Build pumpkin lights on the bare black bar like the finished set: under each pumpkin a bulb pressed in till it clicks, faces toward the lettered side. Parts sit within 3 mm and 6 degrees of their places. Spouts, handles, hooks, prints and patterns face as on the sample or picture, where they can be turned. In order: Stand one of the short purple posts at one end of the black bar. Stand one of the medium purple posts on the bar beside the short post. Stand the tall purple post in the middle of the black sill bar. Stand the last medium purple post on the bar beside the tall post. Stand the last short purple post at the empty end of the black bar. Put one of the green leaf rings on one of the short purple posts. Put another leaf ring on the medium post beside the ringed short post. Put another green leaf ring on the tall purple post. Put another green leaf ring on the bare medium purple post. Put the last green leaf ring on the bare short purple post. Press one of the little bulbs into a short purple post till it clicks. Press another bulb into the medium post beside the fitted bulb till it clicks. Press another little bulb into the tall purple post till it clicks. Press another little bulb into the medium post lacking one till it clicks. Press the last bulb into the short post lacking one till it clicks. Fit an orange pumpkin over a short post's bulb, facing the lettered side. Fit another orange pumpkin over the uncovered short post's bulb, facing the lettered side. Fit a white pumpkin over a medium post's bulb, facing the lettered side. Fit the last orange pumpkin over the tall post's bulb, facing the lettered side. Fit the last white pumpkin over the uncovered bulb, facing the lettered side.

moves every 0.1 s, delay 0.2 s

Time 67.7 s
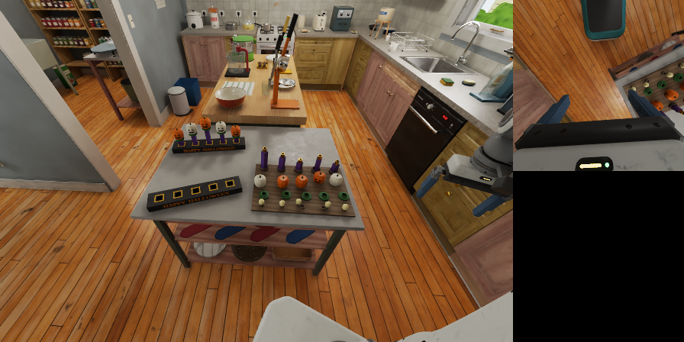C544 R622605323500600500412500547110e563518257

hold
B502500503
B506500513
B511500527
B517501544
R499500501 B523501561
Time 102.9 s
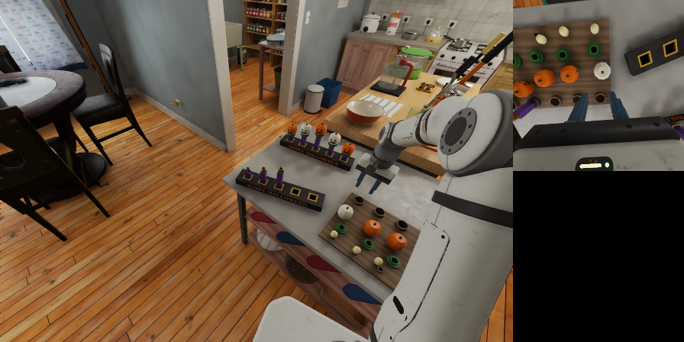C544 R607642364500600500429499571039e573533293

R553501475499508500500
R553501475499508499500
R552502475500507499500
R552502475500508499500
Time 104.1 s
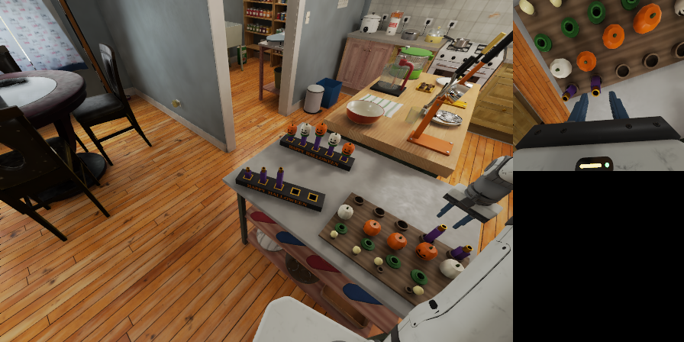C544 R664651336500600500450499586039e603544286

hold
hold
hold
hold
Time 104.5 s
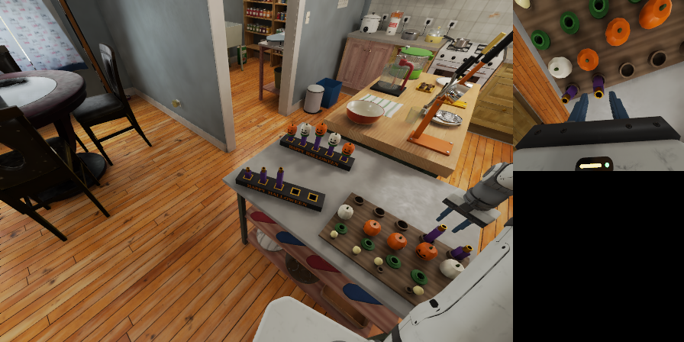C544 R664654336500600500450500587039e604545286

hold
R500506500
R500513500
R500522500
R500526500
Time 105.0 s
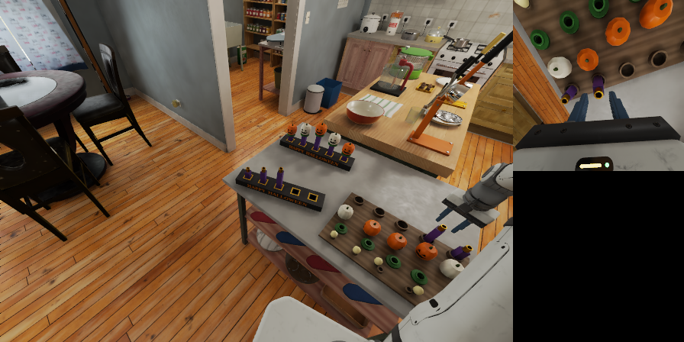C544 R664657336500600500450500586039e604546287

R500523500
R500516500
hold
R499502500
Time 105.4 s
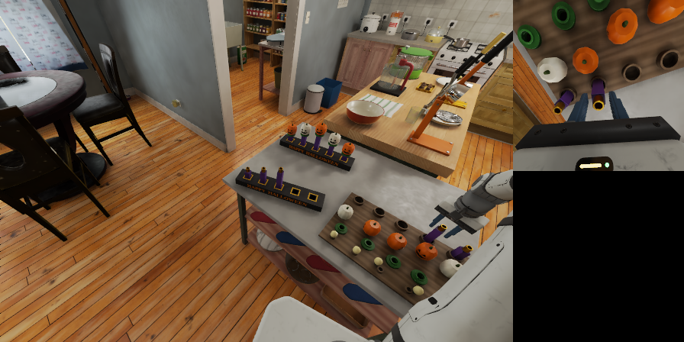C544 R664665336500600500450500586039e607550289

hold
R500500500500500500461
hold
hold
hold
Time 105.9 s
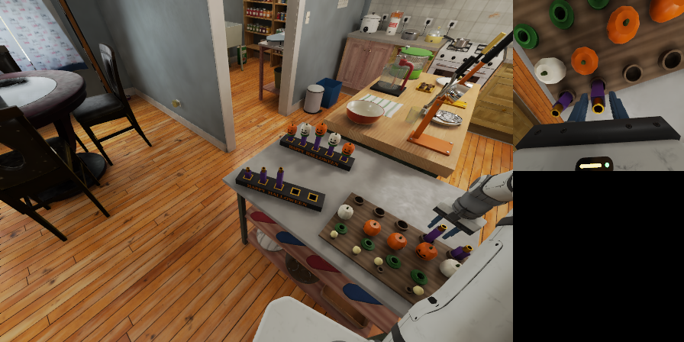C544 R664666336500600500450500586028e607550290

hold
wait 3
R500491500
R498482500
R489474505
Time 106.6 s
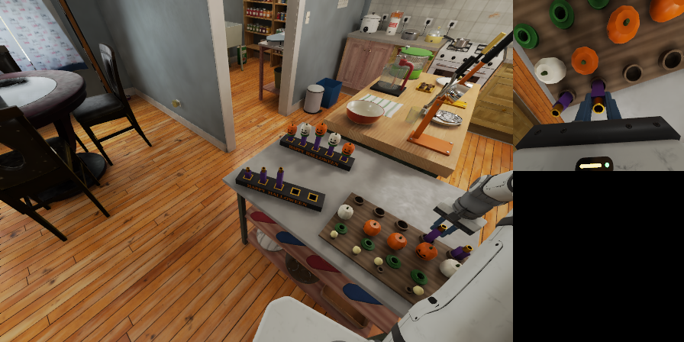C544 R664666336500600500450500587023e607549289

R477472510500499500500
R464475517499496500500
R454481521499494500500
R449487524500492500500
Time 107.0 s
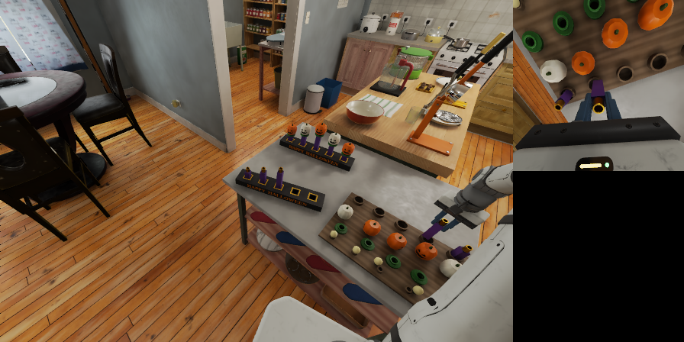C544 R658656339500600500449500586023e600543288

R447490525500492500500
R447492525500491501500
R447494526500491501500
R448495525501491501500
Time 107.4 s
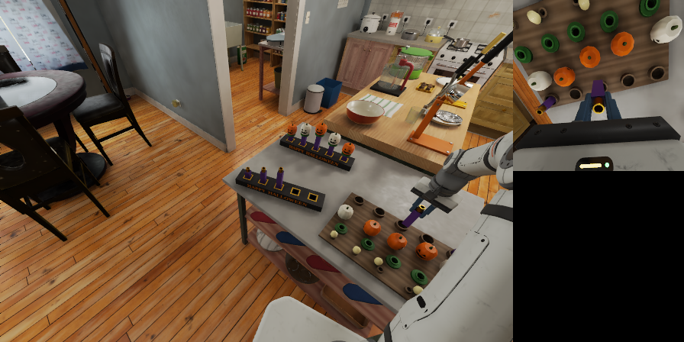C544 R635650350501600500438501579023e588538291

R447494525501492500500
R447494525500492500500
R447494525500491500500
R448494525500491501500
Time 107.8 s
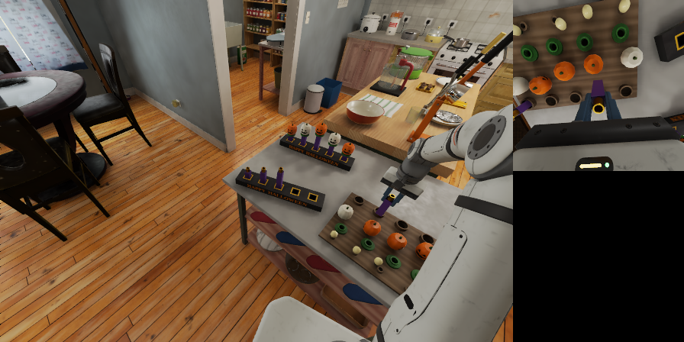C544 R616648360501600500431500572023e577535294

R447494525500491501500
R447494525500491501500
R447495525500491500500
R448494525500491500500
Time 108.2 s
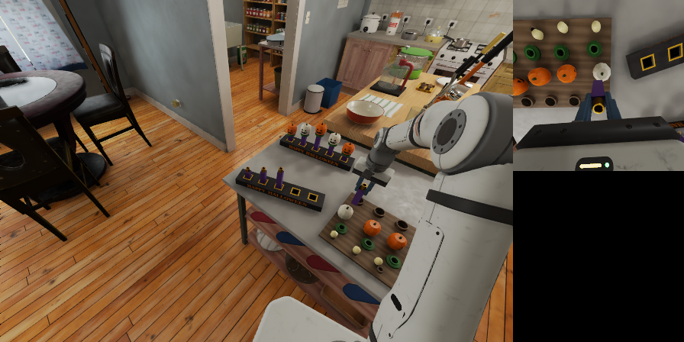C544 R592646372500600500421500561023e568535298

R447494525500491500500
R447495525501492501500
R447498525501492501500
R448503524500492501500
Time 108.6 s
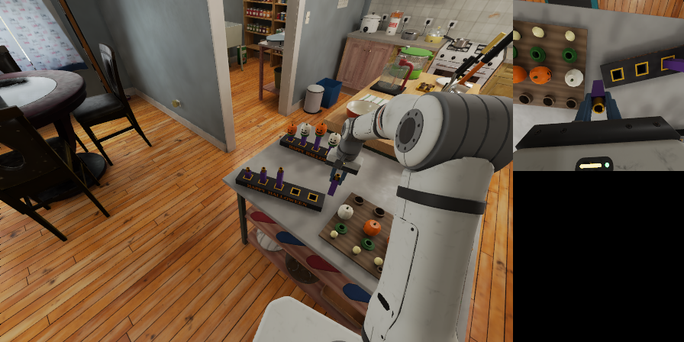C544 R570643382501600500414500551023e558537303

R450510524500492500500
R459521520
R470529514
R485527507500499501500
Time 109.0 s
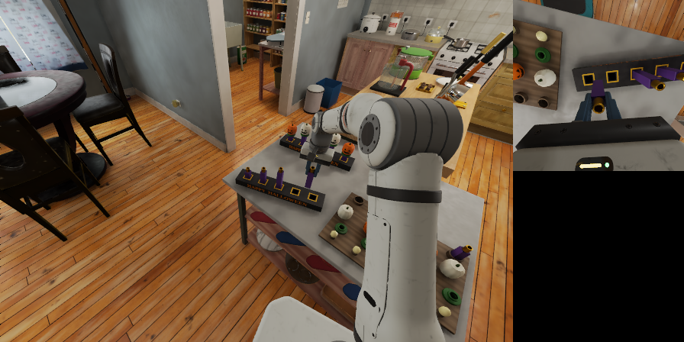C544 R552646391500600500409500542023e549544311

R495519503
R500509500
hold
R500500499
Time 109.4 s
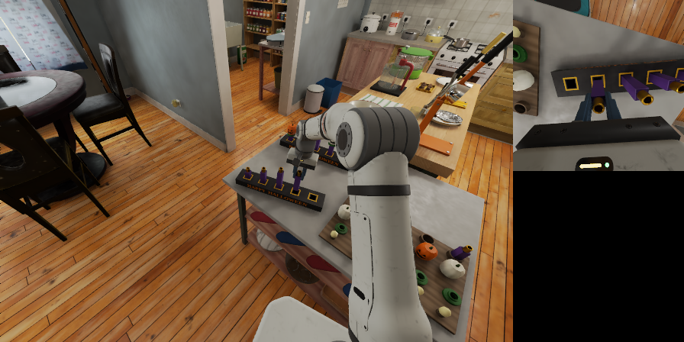C544 R547656394500600500409500541023e548548315

hold
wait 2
R500504500
R500509499
R500513499
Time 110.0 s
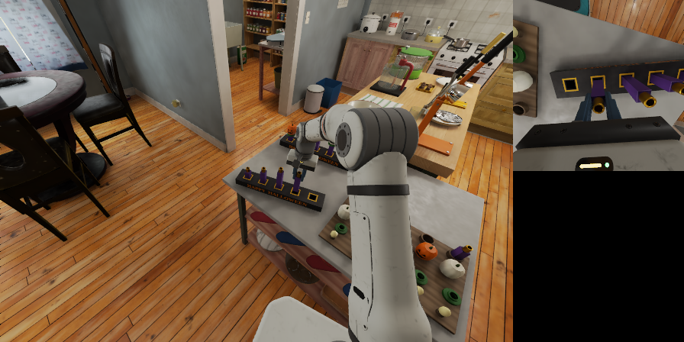C544 R547656394500600500409500541023e548548315

R500514500
R500515500
R500516500
R500516499
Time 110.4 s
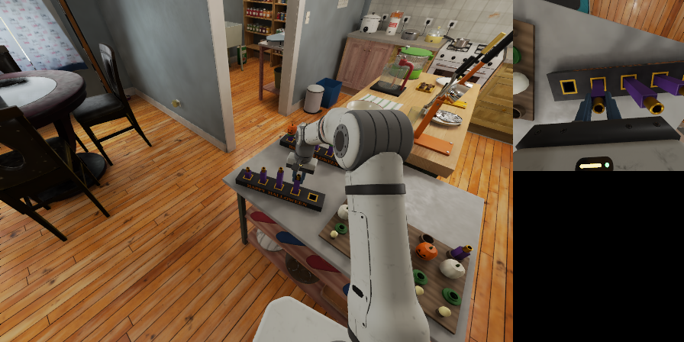C544 R547662394500600500409500541023e548551318

R500514499
R500509499
hold
hold
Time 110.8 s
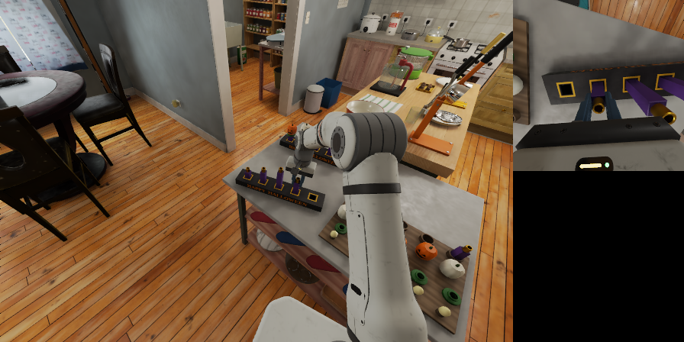C544 R547665394500600501409499541023e548552319

R500504500500500500512
R500501500
R500500500
hold
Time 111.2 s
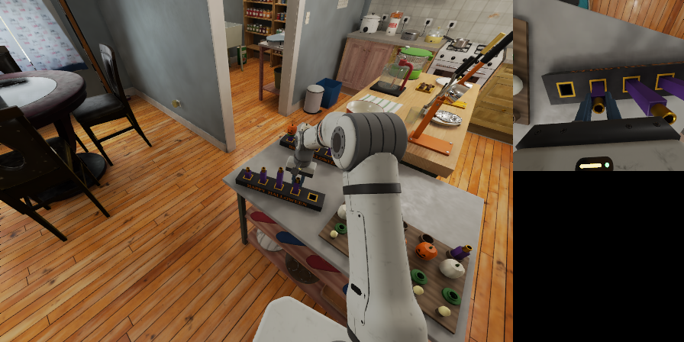C544 R547665394500600500409499541030e548552318

R500498499
hold
hold
R500491500
R500481500
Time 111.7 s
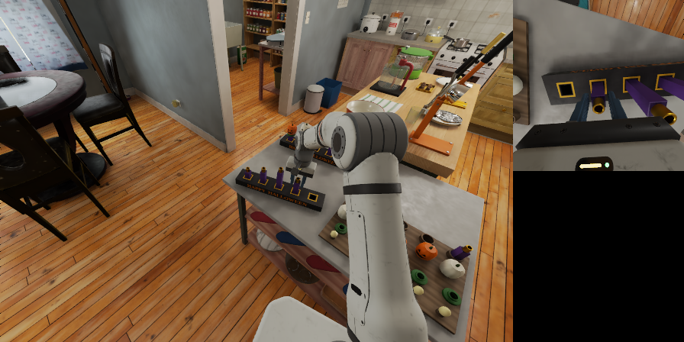C544 R547665394500600500409499541035e548552318

R502470499
R506466496500500500504
R521469489
R537478480
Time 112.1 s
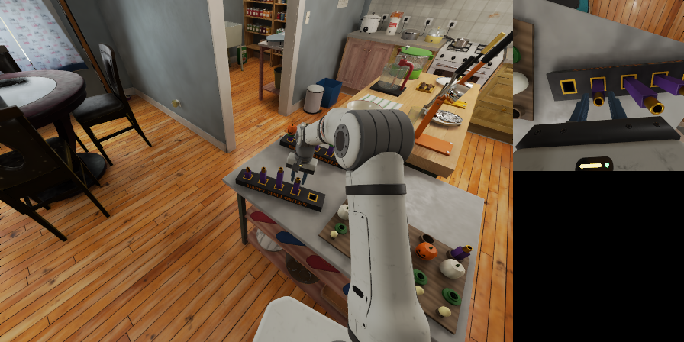C544 R547657393500600501409499541035e548547314

R548487474
R551493473
R551498472
R552500472499499499500
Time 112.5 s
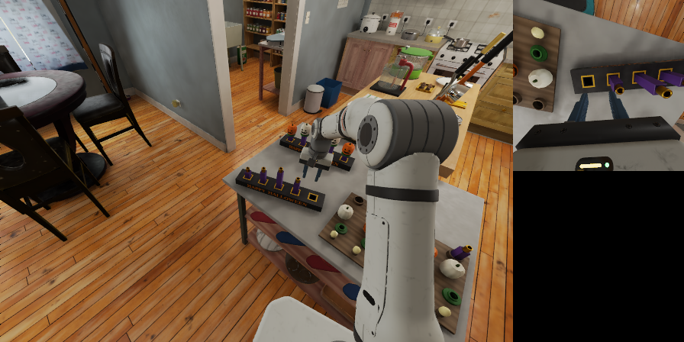C544 R562648385499600501409499541039e556539306

R553501472
R552501473
R552501473500499500500
R552501472
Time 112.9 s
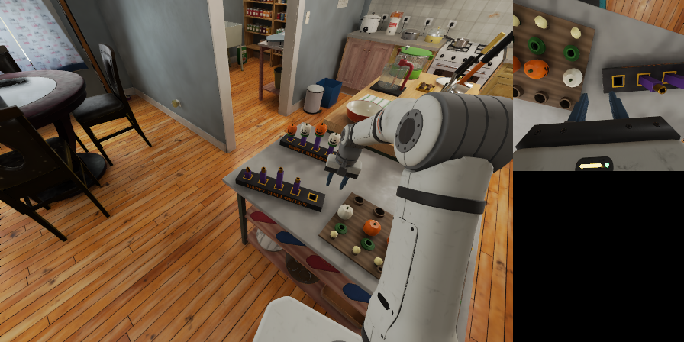C544 R584648374500600500408500540039e565536299

R552501472
R552501472500499499500
R552501472
R552501472
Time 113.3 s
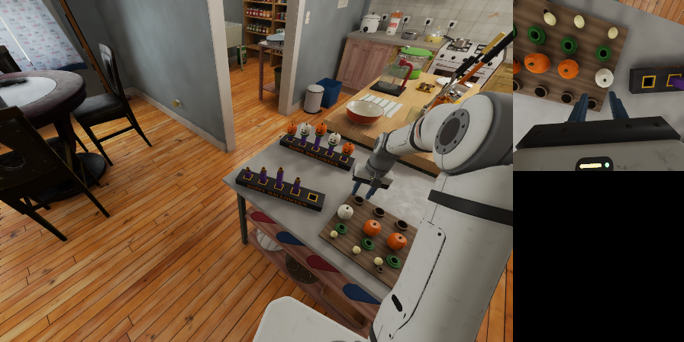C544 R605649362499600500408499539039e575534294

R552501472
R552501472500499500500
R553501472
R553501472
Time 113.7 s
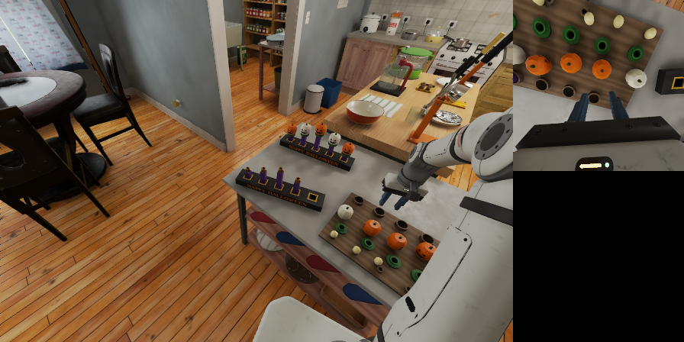C544 R628650349499600501408499538039e584535289

R552502472499499499500
R552501472
R552502472
R552503472
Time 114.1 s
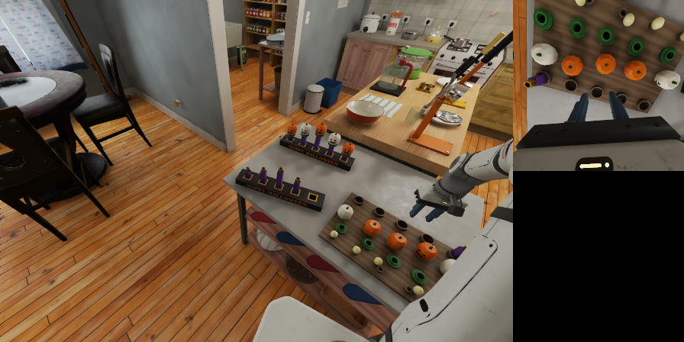C544 R647650338500600500407500537039e595538285

R551505473
R550508474500499499500
R544516477
R535522481
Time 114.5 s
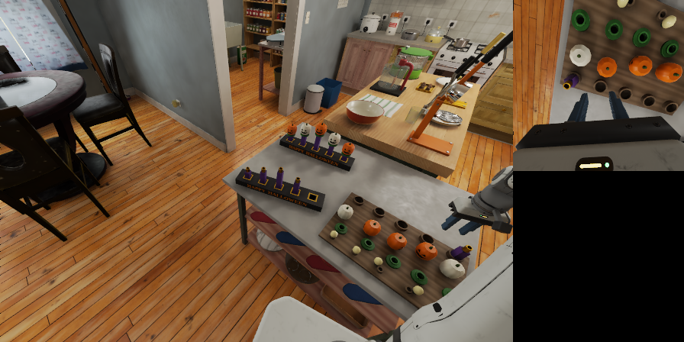C544 R668652327500600500407500537039e606543281

R520522489500500500500
R507517496
R500509500
hold
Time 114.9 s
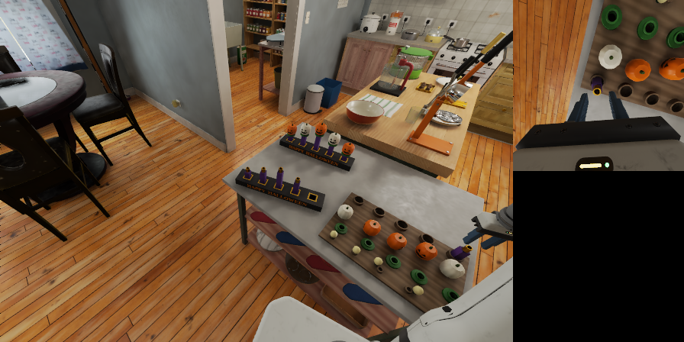C544 R680660320500600500407500536039e614550281

R500500500
R500500500
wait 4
R499500500
hold
hold
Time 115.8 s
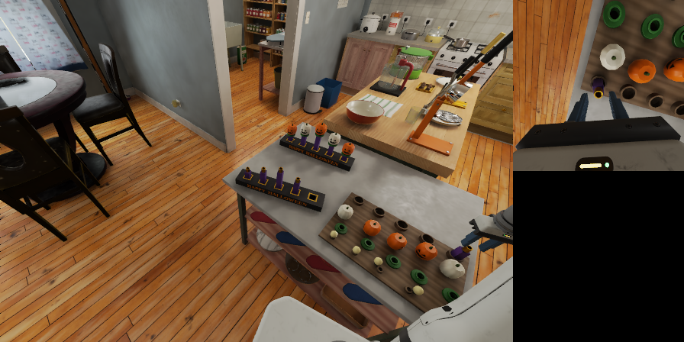C544 R680661320500600500407500536039e614550281

hold
R500506499
R500513499500501500500
R500522499
R500525500
R500522500
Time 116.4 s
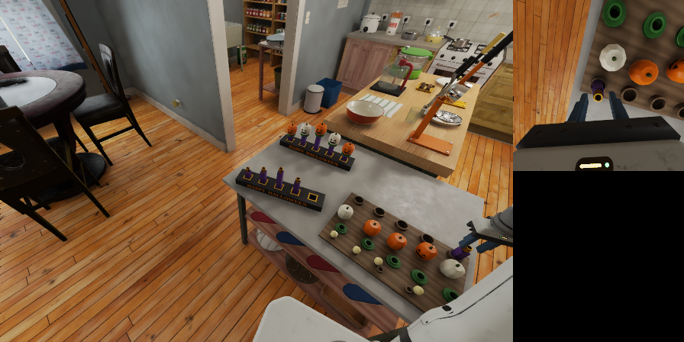C544 R680666320500600500407500537039e616552282

R500515500
R500507500
hold
hold
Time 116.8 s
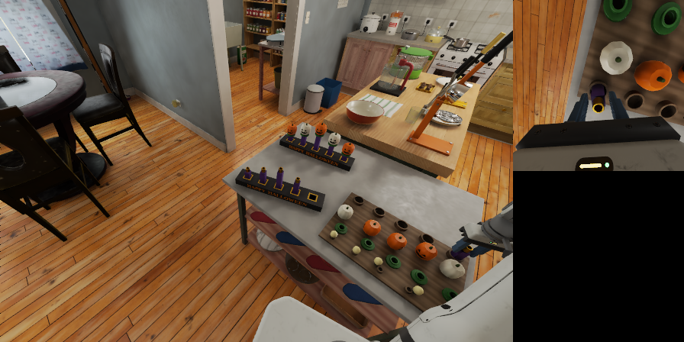C544 R680673320500600500407500537039e618556283

R500500500500500500462
hold
hold
hold
hold
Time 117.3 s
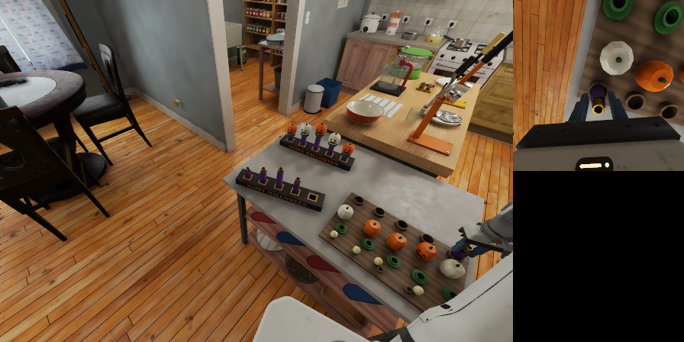C544 R680673320500600500407500537028e618556283

hold
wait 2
R500491500
R498481500
R491469504
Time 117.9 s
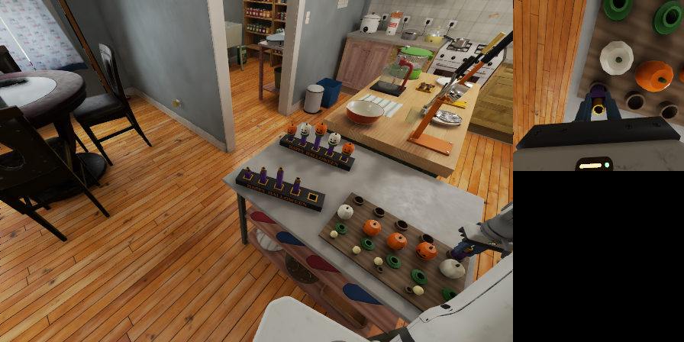C544 R680672320500600500407500537022e618556283

R481464510
R468467518
R457476523
R451486527500501500500
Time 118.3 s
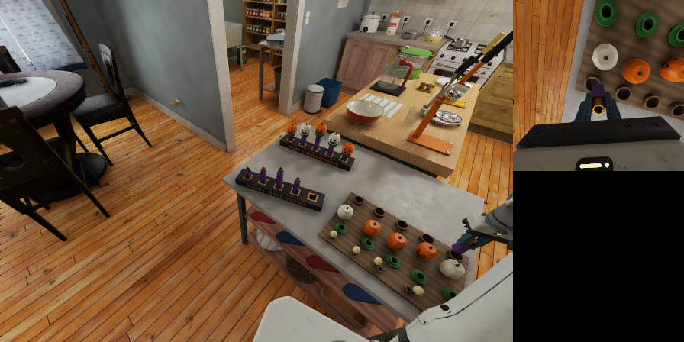C544 R671658326500600500407500537022e610547282

R449491528
R448496528
R448497528500501501500
R448499528
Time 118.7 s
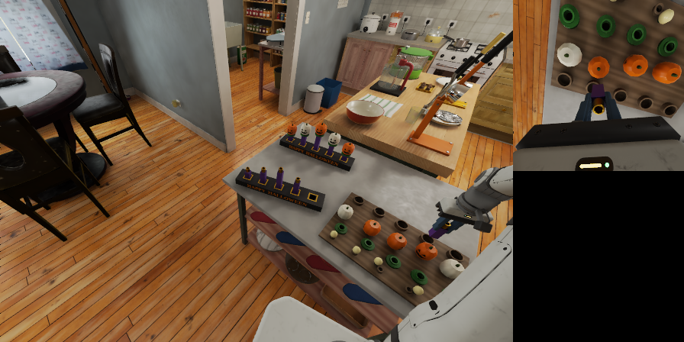C544 R653655336501600500407501538022e598540286

R449499528
R448499528
R448498528501501500500
R448499528
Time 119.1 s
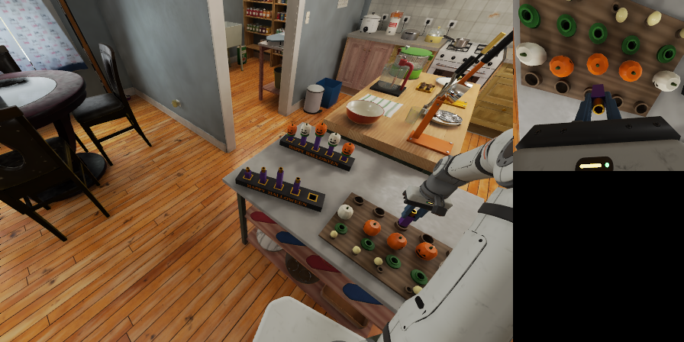C544 R632655348500600500408500538022e587537291

R449499528
R449498528500501501500
R448498528
R448498528
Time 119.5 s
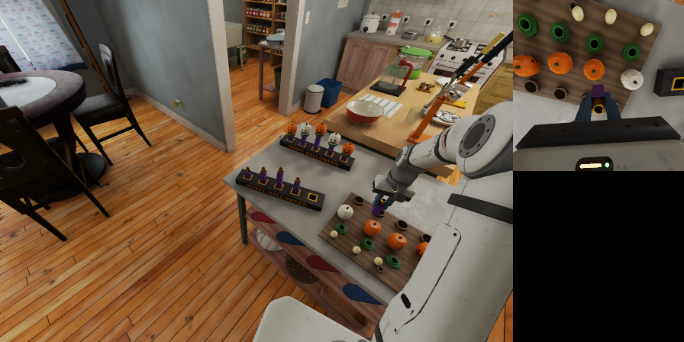C544 R611654359501600500408500540022e577536296

R448499528
R448500528500501500500
R448501528
R449503528
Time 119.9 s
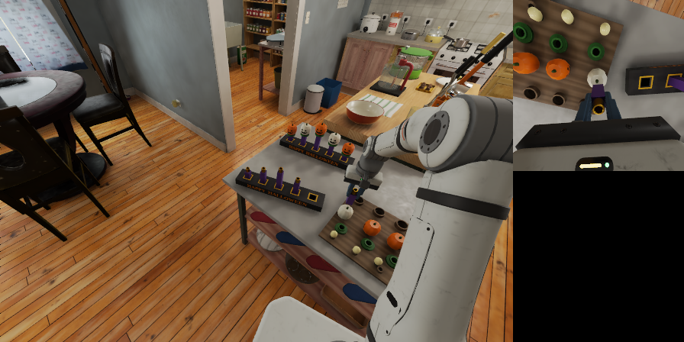C544 R590654371500600500409500541022e567538302

R450506527
R456513524
R465519519
R481521511
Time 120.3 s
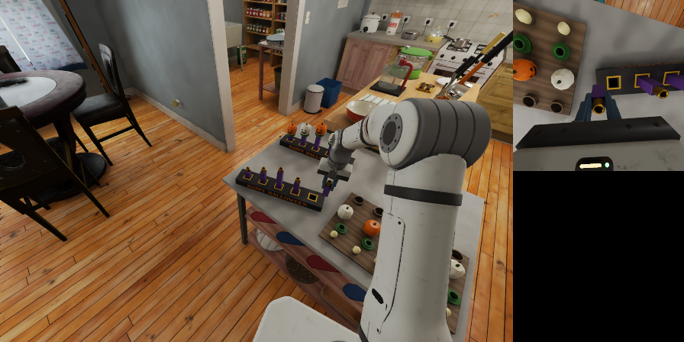C544 R568658383501600500409501541022e559542309

R493517504
R500509500
hold
hold
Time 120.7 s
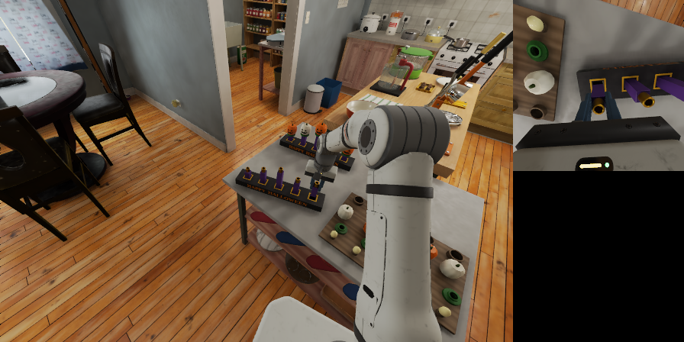C544 R564664385500600500409500541022e556547313

R500500499
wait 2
R500506500
R501512500
R501518500
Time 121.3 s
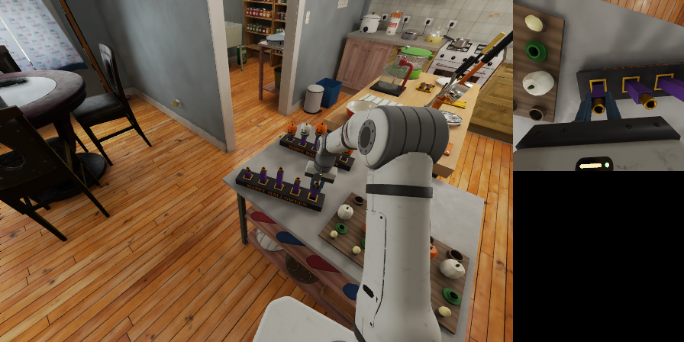C544 R565665385500600500409500541022e556547314

R500519500500501501500
R500519499
R500517499
R500511499
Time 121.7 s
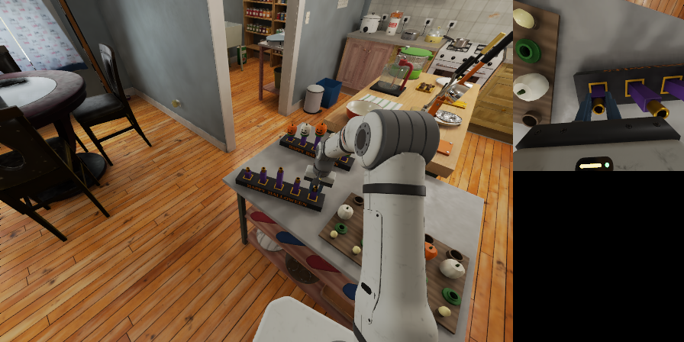C544 R565672385499600500409499542022e557550317

hold
hold
R500504499499500500512
R500501499
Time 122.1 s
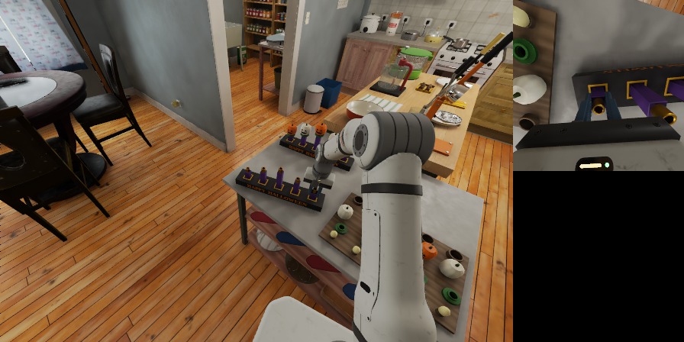C544 R565673386500600500409500542022e557551318

R500500499
R500500499500500500500
hold
hold
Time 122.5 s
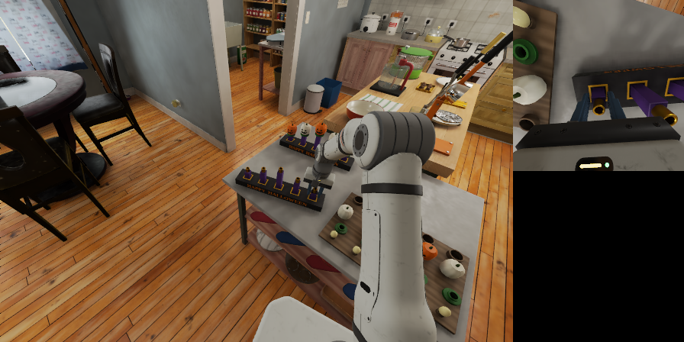C544 R565673385500600500409500542034e557551317

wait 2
R500493500
R500484500
R500471500
R502462497500500500504
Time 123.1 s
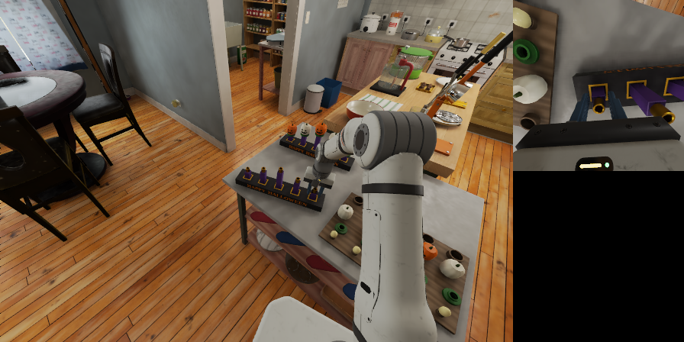C544 R565670385500600500409500542034e557549316

R508463488
R515471477
R521487466
R525501459
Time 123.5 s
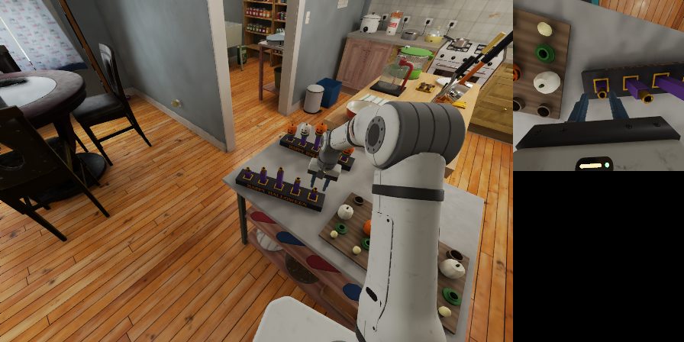C544 R568656381500600500409500542038e558541307

R527513456
R528517457
R527522459
R524525462
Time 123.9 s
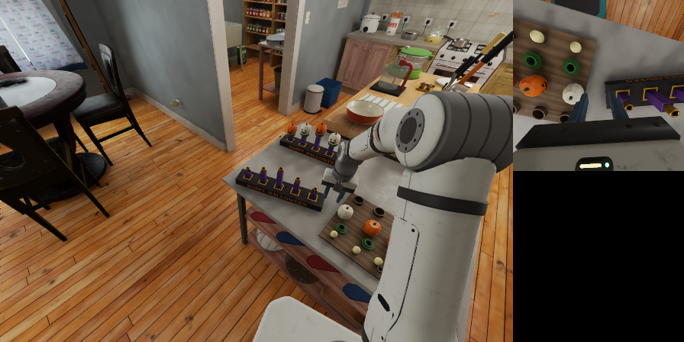C544 R578659363500600500409500542038e563535299

R519529470
R513531479
R507526489
R503518496
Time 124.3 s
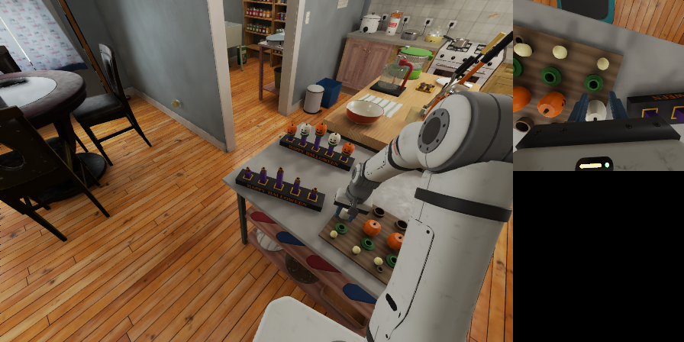C544 R586671351500600500409500542038e569536300

R500508499
hold
R500500500
hold
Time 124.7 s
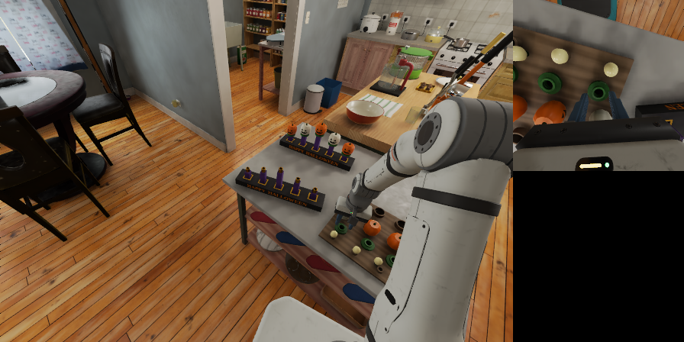C544 R587676349500600500409500542038e570539302

hold
R500505500
R499511500
R499514500
R500512500
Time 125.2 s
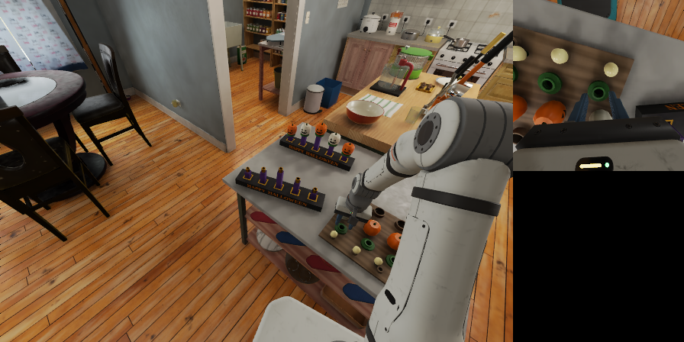C544 R587677350500600500409500542038e571540304

hold
R500502499
R500500500
R500500500501500500462
